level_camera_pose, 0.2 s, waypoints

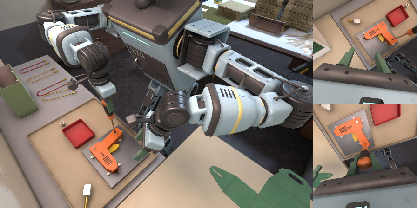R -177 488 466, 1 100 0, -64 1 77, 32. L -53 509 304, -50 87 -1, -1 1 100, 60. Base. Camera 712, 1 71 70, 100 -1 0
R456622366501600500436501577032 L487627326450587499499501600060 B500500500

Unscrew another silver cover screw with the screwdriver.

R456623366501600500406501534001
